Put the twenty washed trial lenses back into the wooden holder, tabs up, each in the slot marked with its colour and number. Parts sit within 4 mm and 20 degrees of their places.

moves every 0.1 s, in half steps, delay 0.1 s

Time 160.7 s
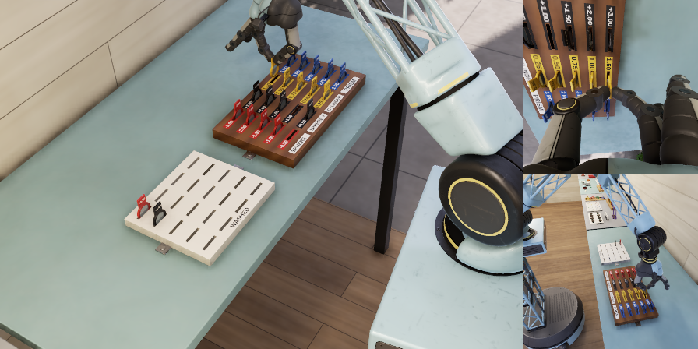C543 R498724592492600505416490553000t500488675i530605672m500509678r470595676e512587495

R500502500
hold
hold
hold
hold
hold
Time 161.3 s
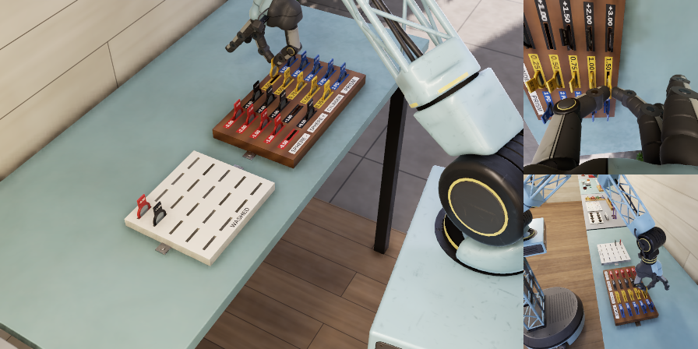C543 R498725592492600505416490553000t500488675i530605672m500509678r470595676e512588495

R500502497
R500504497
R500512497
R500518500
R500520500
R500518500
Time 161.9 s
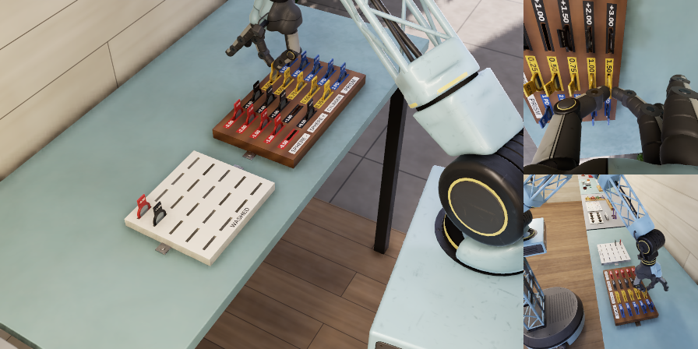C543 R498728592492600505416490553000t500488675i530605672m500509678r470595676e512589496

R500512500
hold
hold
hold
Rt500505498i500501499m500493497
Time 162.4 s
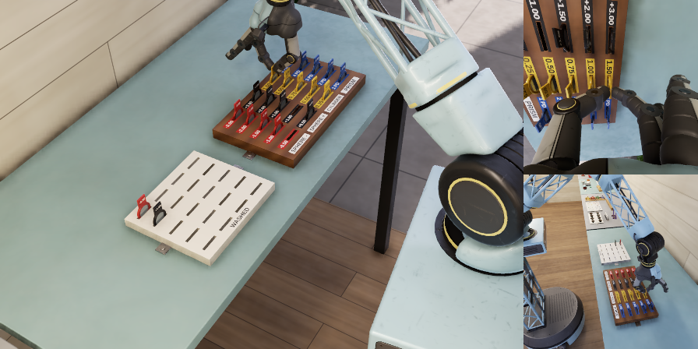C543 R498730592492600505416490553000t500488675i530605672m500509678r470595676e512590497

R500502500t500499500i500501500m500499500
Rm500501500
Rt500499500i500502499
Rt500499500m500501500
Rt500499500i500499501
R501496498t500496500i500499500m500504500
R500490497
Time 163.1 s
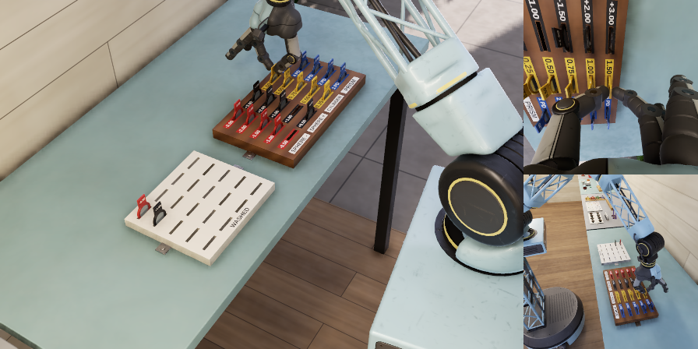C543 R498730592492600505416490553002t500486676i530606672m500511678r470595676e512590497

R494484488i500504497r500505497
R485480473i500512492m500502500r500516492e490482474
R476478453i500520486r500517491e486474459
R466478433i500516489m500501500r500520487e485466448
R459484417i500509493m500501500r500515489e484462439
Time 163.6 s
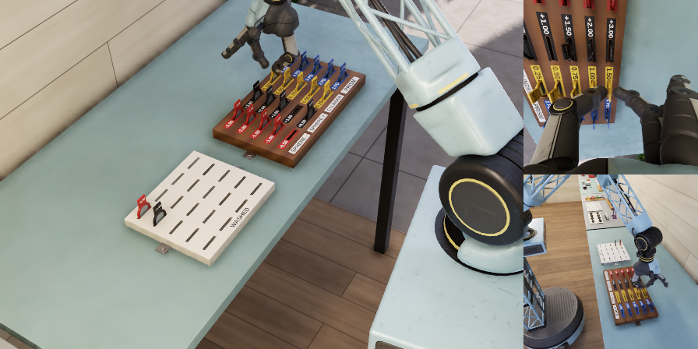C543 R495726586492599505416490553010t500482676i530609670m500515678r470608670e510586491

R453488407i500506495r500512491e482464435
R450496402i500507494r500507494e481468434
R448498401e482472435
R448500401e484474436
R448500401r500504496e484476436
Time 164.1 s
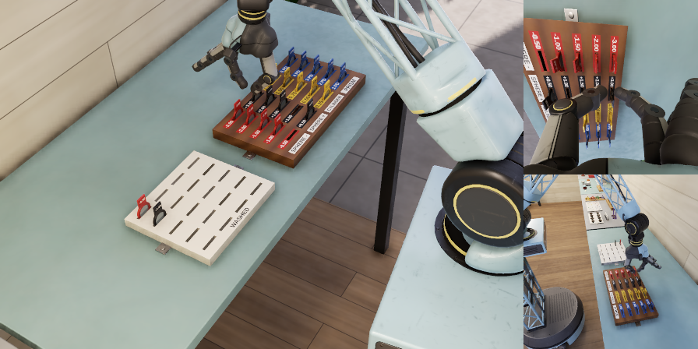C543 R482723561492599506416490553011t500482676i530623658m500516678r470622659e506576474

R450500402r500505496e485480438
R450500402e487482436
R451500401r500504496e488484437
R448500401r500501499e488484437
R450500402e488488437
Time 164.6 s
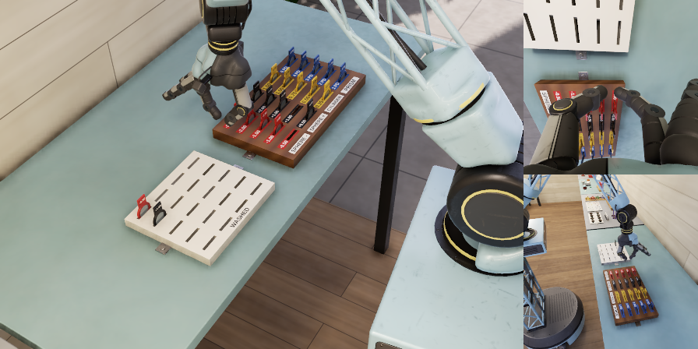C543 R469723534492599506416490553011t500482676i530624657m500516678r470624657e502570456

R450500402e489490436
R450500402e491492437
R451500401e491492437
R451500401e491494437
R450502402e491498437
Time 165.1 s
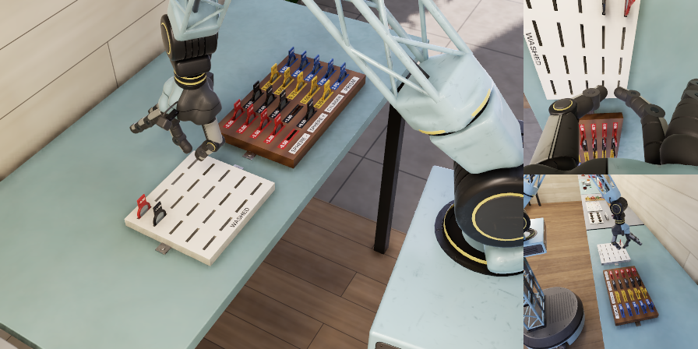C543 R455723507492600506416490553011t500482676i530624657m500516678r470625657e500567438

R453508407e489504443
R457514415e485508450
R463520430e484510462
R472522445e484512475
R483520466e488510486
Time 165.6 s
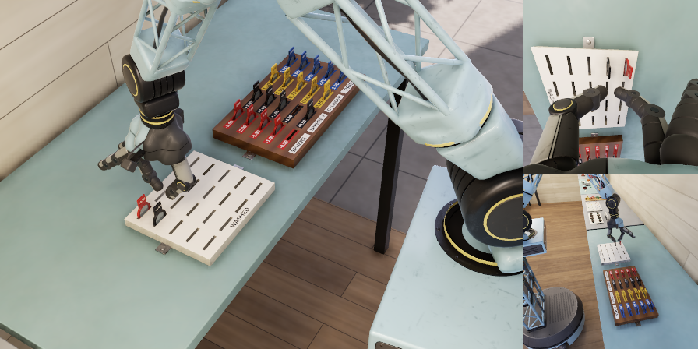C543 R443726484492600506416490553011t500482676i530624657m500516678r470625657e496568423

R491514483e491508495
R496510492e494506501
R498506499e498504503
R500504500e499502504
Re500500503
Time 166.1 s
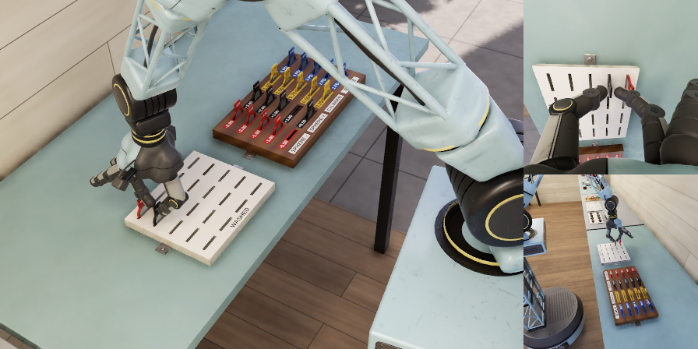C543 R440730479492600506416490553011t500482676i530624657m500516678r470625657e494570420

hold
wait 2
R502500501t500503500m500496500
R502502501t500505500m500495500
Rm500495500
Rt500505500m500495500
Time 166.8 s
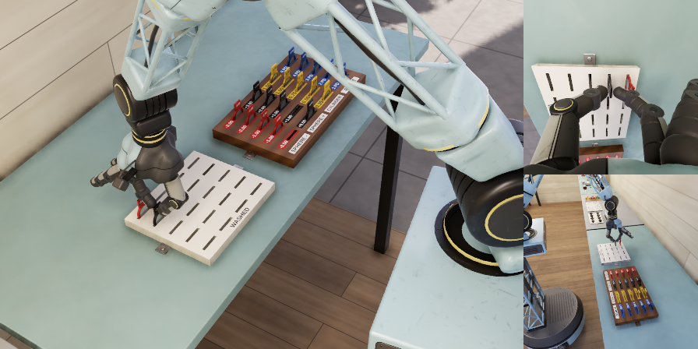C543 R440730479492600506416490553006t500484676i530624657m500513678r470625657e494570421

Rt500505500m500495500
R500498500t500501500m500498499
R500488500t500503498i500499501m500493496r500498502
R500476500t500506497i500495504m500488494r500494505
R503458500t500509496i500491508m500485493r500493506
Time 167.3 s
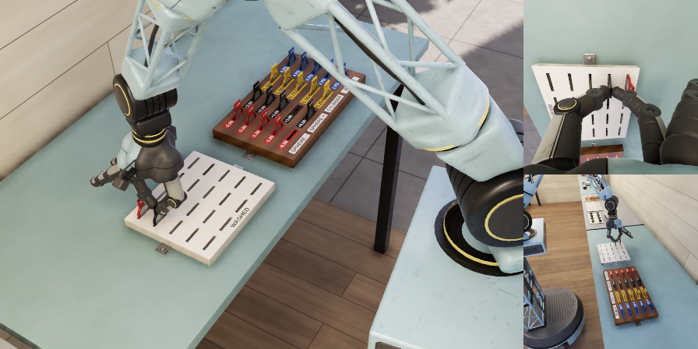C543 R440730479492600506416490553000t500487676i530624658m500510678r470624657e494570421

R503446502m500487494r500492506
R510442510t500509496i500492506m500486494r500492506
R518448522i500492506r500492506
R532462537i500492505r500492505e527480511
R544474555i500492505r500492505e521484522
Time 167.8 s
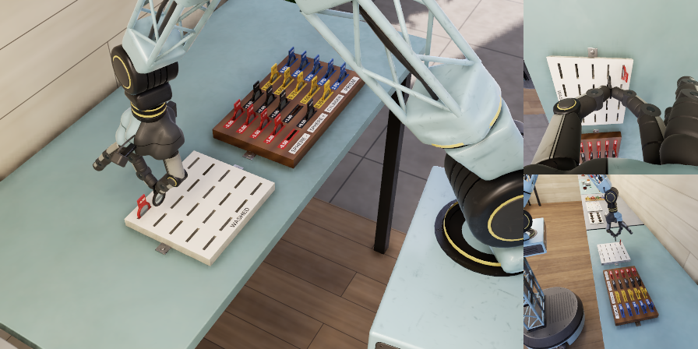C543 R442716481492600506416490553000t500488675i530613667m500509677r470613666e503563419

R557488567r500492505e519488538
R565496576i500494503r500492505e517490546
R568500579i500494503r500492504e516492551
R566500577e515494552
R568500579i500494503r500496502e513498551
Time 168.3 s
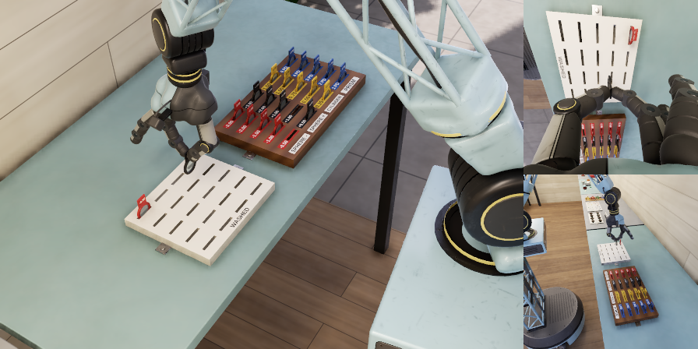C543 R458713499492600505416490553000t500488675i530602673m500509678r470601674e508559429

R567500580r500496502e515500550
R568500579e513502551
R566500577i500497501e513502551
R566500577e515504552
R568500579e515506552
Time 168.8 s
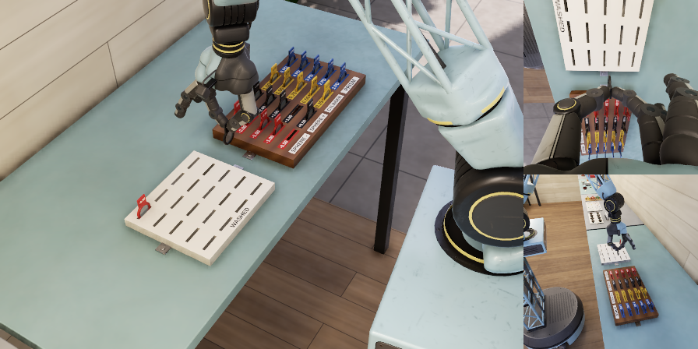C543 R476713520492600505416490553000t500488675i530596676m500509678r470595676e512559444

R567498580e512508553
R567498580e512508553
R568500579e514510554
R566502577e515514555
R564514573e510520559
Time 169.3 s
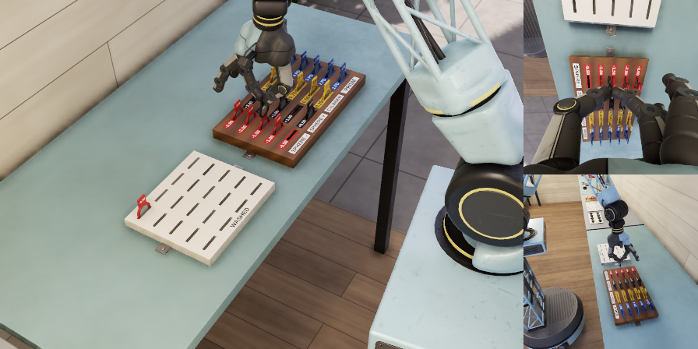C543 R494713542492600505416490553000t500488675i530595676m500509677r470595676e517561458

R557526567
R546538554
R538540542
R525534527
R512526514
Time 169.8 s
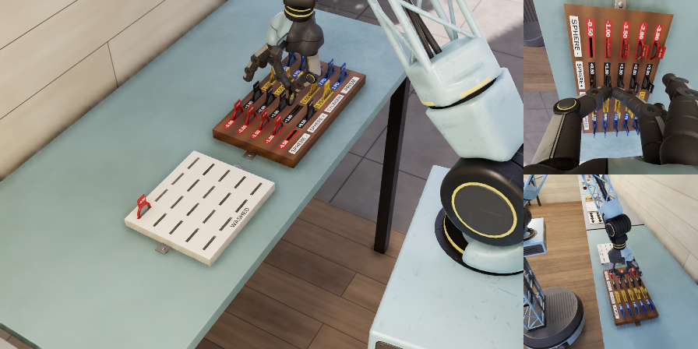C543 R508720558492600505416491553000t500488675i530595676m500509677r470595676e518568474

R505514507
R502508501
hold
R498502499
hold
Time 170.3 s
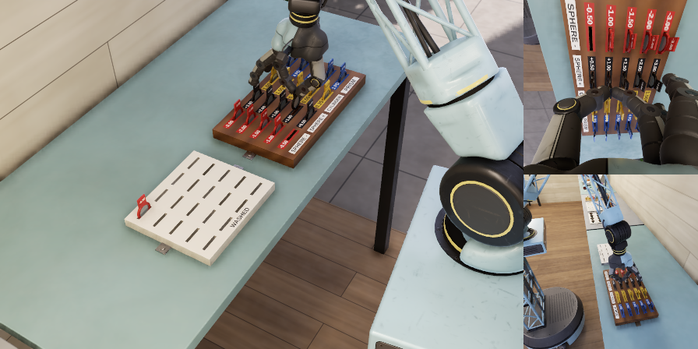C543 R510725560492600505416490553000t500488675i530595676m500509677r470595676e518570478

R500500500
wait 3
R502502501
R502504501
R502512501
R501518498
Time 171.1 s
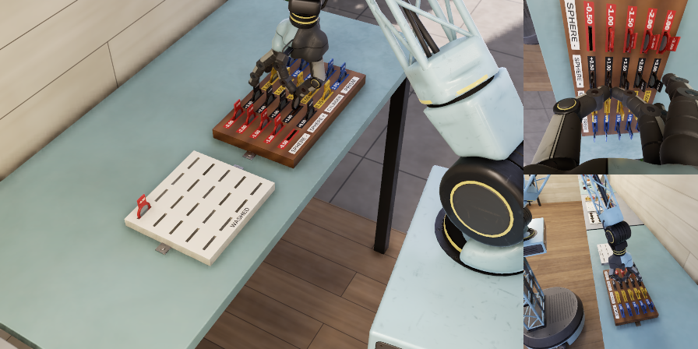C543 R510725561492600505416490553000t500488675i530595676m500509677r470595676e518570479

R500520500
R500518500
hold
hold
R500500500
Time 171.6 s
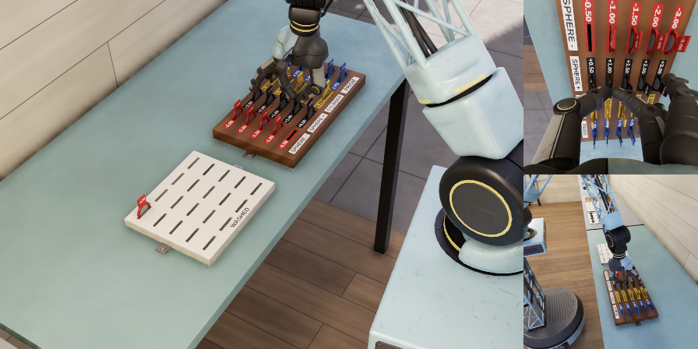C543 R510730561492600505416490553000t500488675i530595676m500509677r470595676e518572481

hold
Rt500507497m500490496
Rt500502499m500497499
R500502500t500499500m500501500
hold
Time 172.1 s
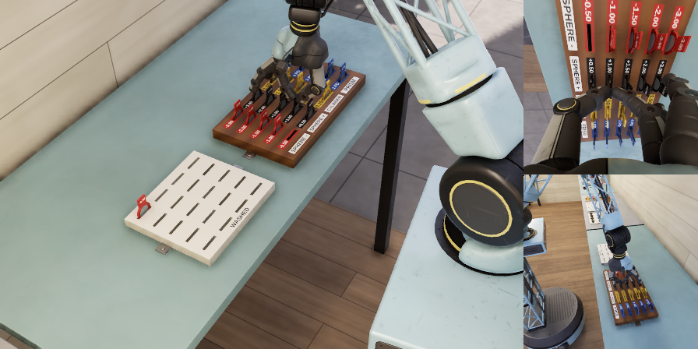C543 R510730561492600505416490553000t500487675i530595676m500510678r470595676e518572481

Rt500499500
Rt500499500m500500499
Rt500497500m500503500
R500496500t500496500m500504500
R500490497
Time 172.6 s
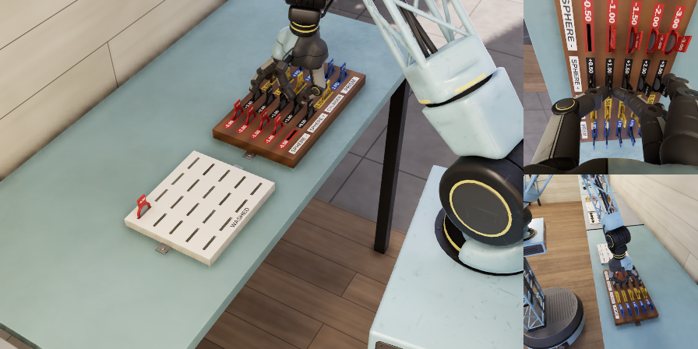C543 R510730561492600505416490553004t500485676i530595676m500512678r470595676e518573482

R490484490i500514492r500514492
R479482478i500517491r500519489e488490473
R463480463i500517490m500501500r500519488e482486461
R450480451i500515490r500517488e483484451
R438484439i500513490r500512491e479484446
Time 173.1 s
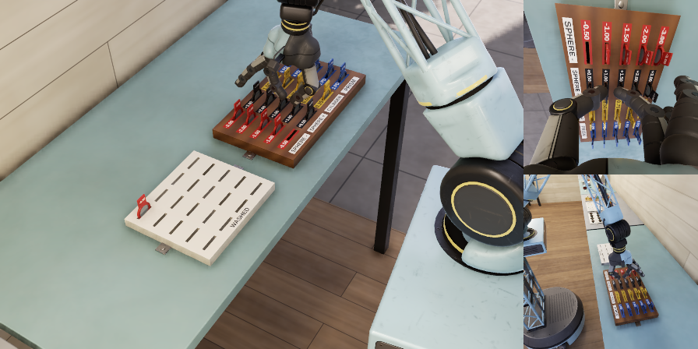C543 R504725555492600505416490553010t500482676i530612667m500515678r470613666e516570476

R429490429i500511492r500509493e476486443
R424496425e473490443
R423500427e472494445
R423500427i500501499r500501499e472498445
R424500425e475498445
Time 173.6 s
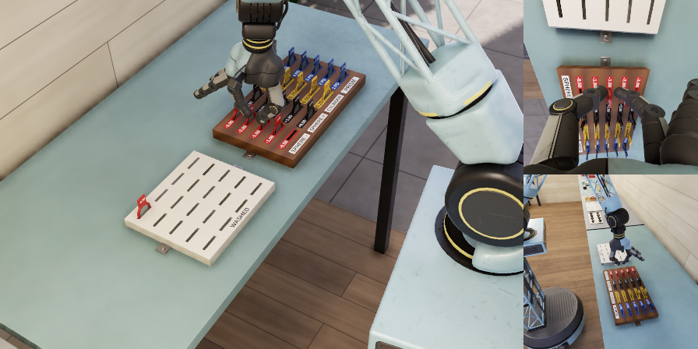C543 R485724536492600506416490553010t500482676i530624657m500516678r470624658e510566460

R426500426e475500445
R426500426e475500445
R424500425e476502446
R424498425e476504446
R424500428e476508446
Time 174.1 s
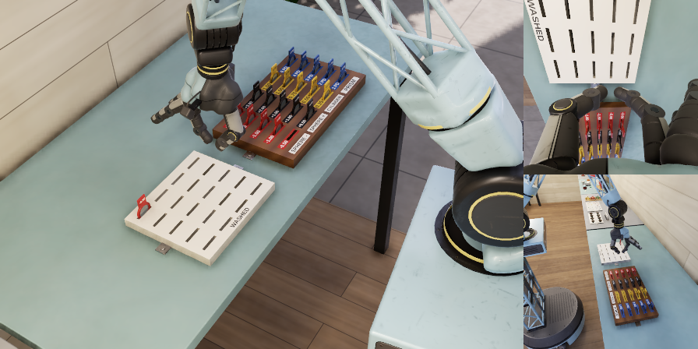C543 R464724515492600506416490553010t500482676i530625657m500516678r470624657e502566445

R424500428e476510446
R426500426e476510446
R426498426e478510447
R427500430e480512451
R435502437e479516456
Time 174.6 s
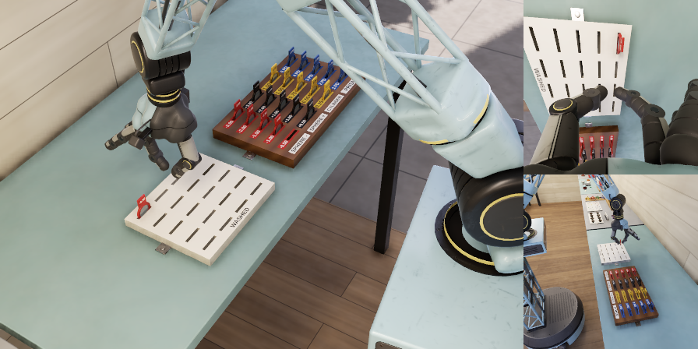C543 R444723496492600506416490553010t500482676i530625657m500516678r470624657e496569429

R447512448
R459524458
R474528475
R485524486
R495516496
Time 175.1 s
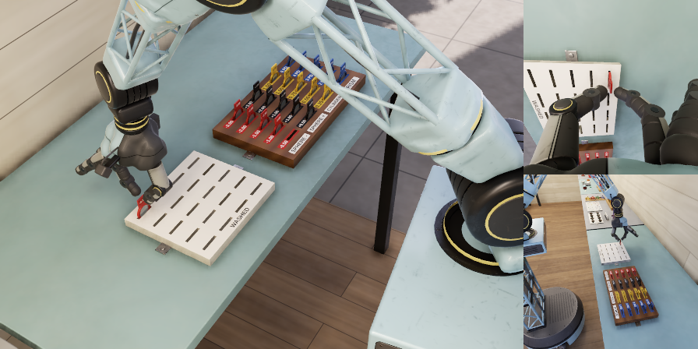C543 R432728484493600506416491553010t500482676i530625657m500516678r470624657e490574421

R500510500
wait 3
R500500500
hold
hold
R500502500t500503500m500497500
Rt500505500m500495500
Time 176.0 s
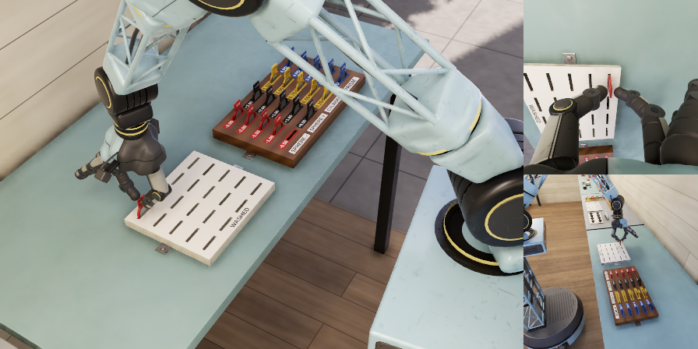C543 R432730484492600506416490553010t500482676i530625657m500516678r470624657e488575421

R500502500
Rt500505500m500495500
Rt500505500m500495500
R500498500t500501500m500499500
R500490500t500503498i500497502m500494497r500498502
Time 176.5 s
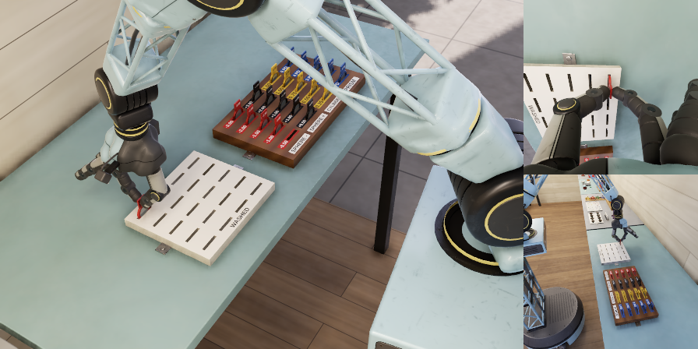C543 R432731484492600506416490553001t500487676i530625657m500511679r470624657e488575421

R500480500t500506497i500493506m500488494r500493506
R500466500t500509496i500493506m500485493
R502458501i500492506m500487494r500492506
R511460509498500499500t500509496i500492506m500486494r500492506
R524468518i500492506r500492506
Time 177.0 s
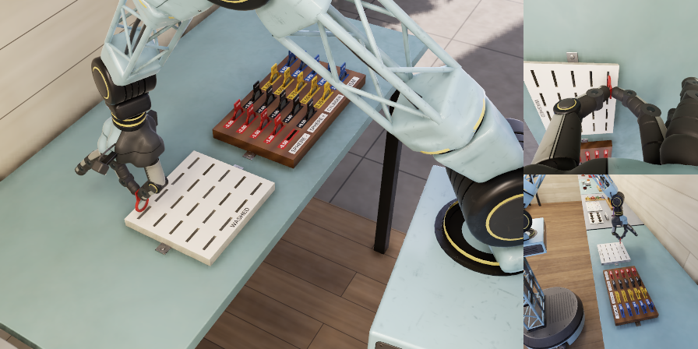C543 R432724484492600506416490553000t500488675i530617663m500509678r470618663e492572420

R538482530i500492505r500492505e520484510
R553494539i500492505r500492505
R569500549i500492505r500492505
R578500556i500492505r500492505
R581500559i500492504r500492504
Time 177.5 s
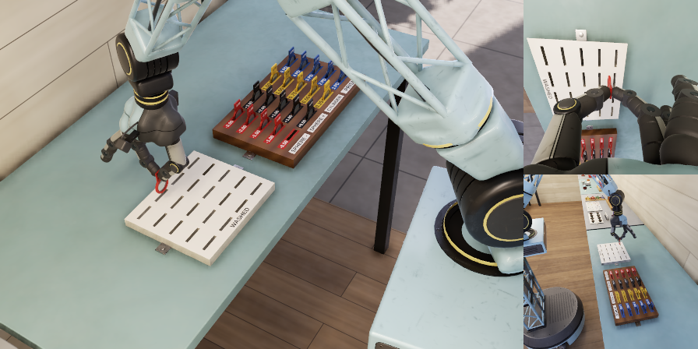C543 R444720492493600505416491553000t500488675i530606671m500510678r470606671e498567425

R581500559
R581500558e525486543
R581500559i500496501r500496502e524488541
R580500560e527490544
R581500558e528492545
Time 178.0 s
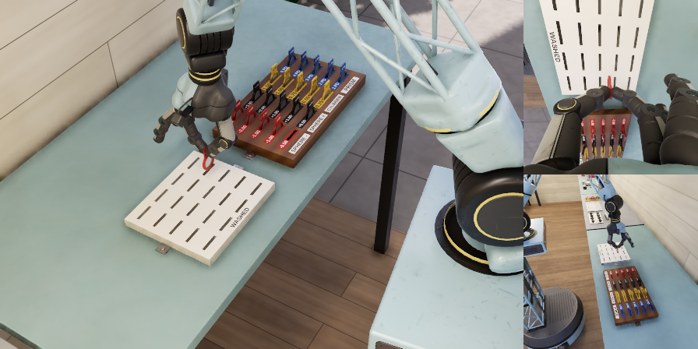C543 R466720508492600505416491553000t500488675i530597675m500510678r470597675e506562438

R581500559e527492544
R581500559e525494545
R581502558e526496548
R580504560e526500548
R575508556e523504548
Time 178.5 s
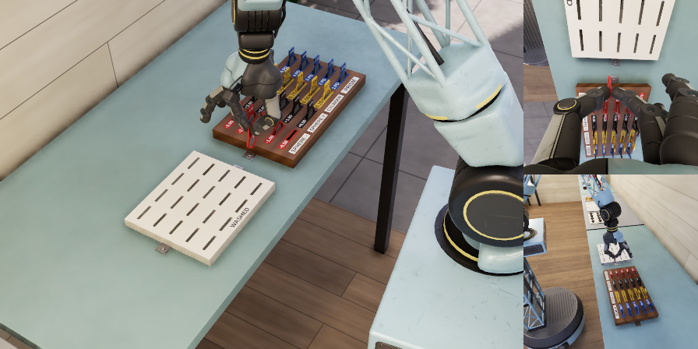C543 R488720524492600505416491553000t500488675i530594676m500510678r470595677e514560451

R570512550e520506546
R558512540e515506540
R544512532e511506531
R527510521e506506522
R516508512e503504512
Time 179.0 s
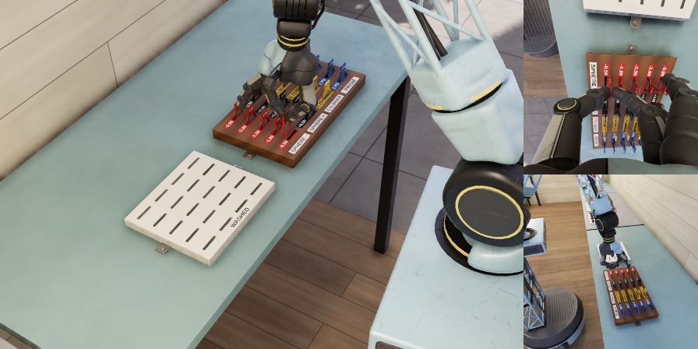C543 R505723537492600504416491553000t500488675i530594676m500510678r470595677e519562463

R508504503e499502504
R503504500e498502503
Re499500502
R500502500
hold
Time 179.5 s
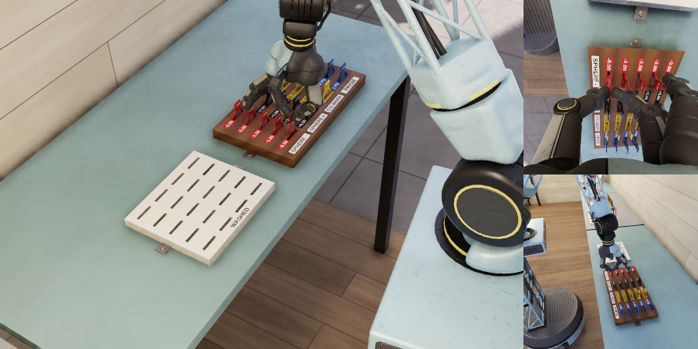C543 R507724538492600505416491553000t500488675i530594676m500510678r470595677e519563465

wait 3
R500500500
hold
hold
R500504500
R497508500
R497514500
R500518500
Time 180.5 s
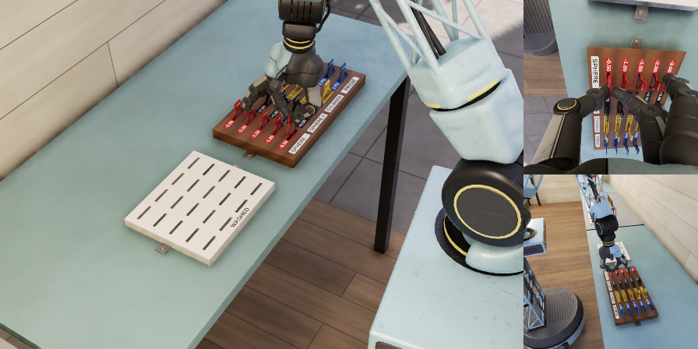C543 R507726538492600505416491553000t500488675i530594676m500510678r470595677e519563466

R503518500
R500518500
hold
R500504500502500501500
hold
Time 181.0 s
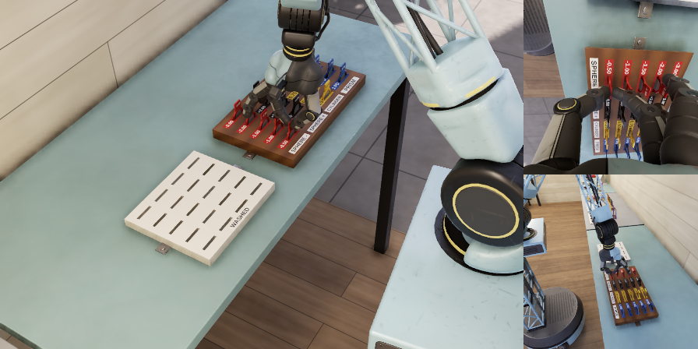C543 R507730538492600505416491553000t500488675i530594676m500510678r470595677e518565469

hold
Rt500506498m500490496
R500502500t500502499m500496499
Rt500499500m500501500
hold
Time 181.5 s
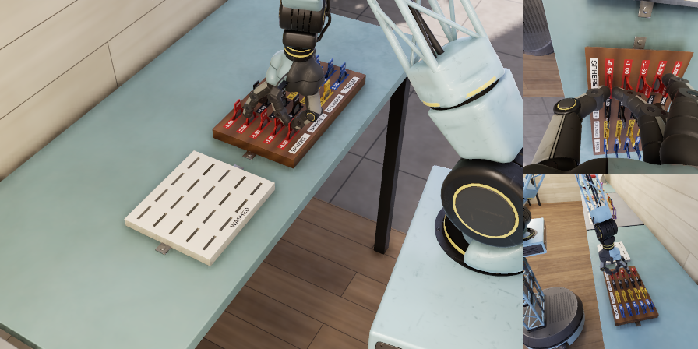C543 R507730538492600505416490553000t500488676i530594676m500510678r470595677e518565469

Rt500499500
R500500500t500499500m500501500
R500492500t500497500i500504498m500503500r500504498
R500482500t500495500m500505500
R500468500t500496500i500507497m500504500r500507497e501488476
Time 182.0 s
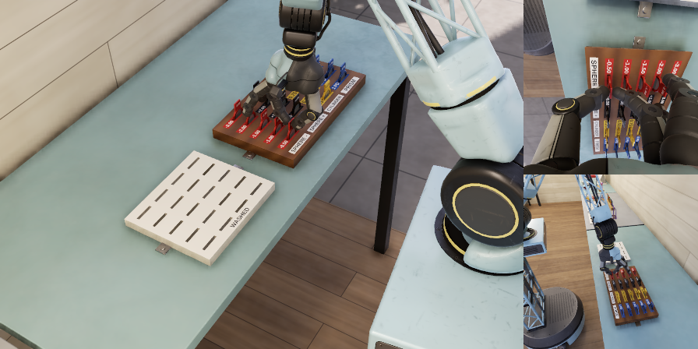C543 R507729538492600505416490553004t500485676i530596675m500513678r470596676e519565469

R498454499i500513493m500502500r500516491
R493436492i500520488r500516490
R490424487i500519488r500515490
R482418481i500515490r500513490
R474420475498500499500i500508494r500511492
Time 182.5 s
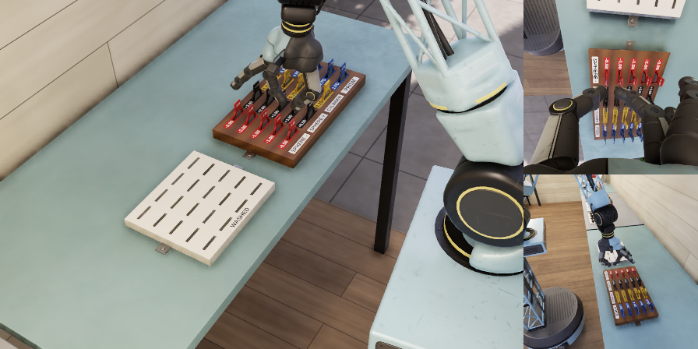C543 R505713536492599506416490553011t500482676i530617663m500516678r470615665e522558458

R469428468i500505496
R466440466r500504496
R471456472i500503497r500502498e513484457
R479470478i500502498e508490471
R489484489e505494487
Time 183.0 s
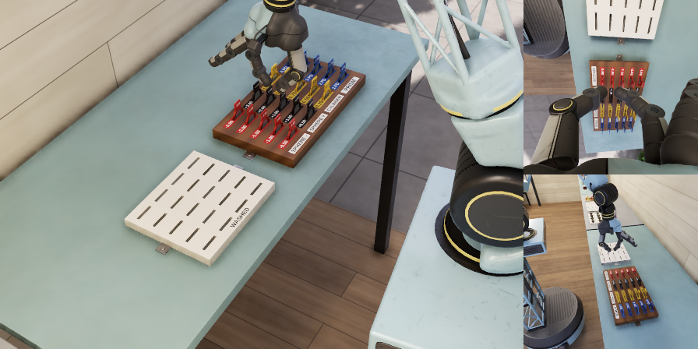C543 R497696529492600505416490553011t500482676i530624658m500516678r470624657e529550443

Ri500503497e501498496
Ri500503497
hold
hold
R500500500
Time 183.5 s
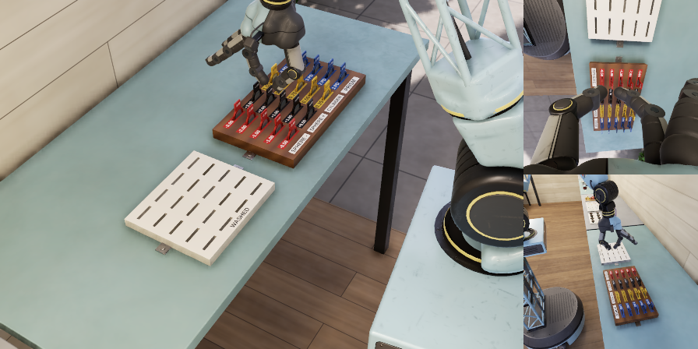C543 R496695528492600505416491553011t500482676i530623659m500516678r470625657e530550441

hold
hold
hold
hold
hold
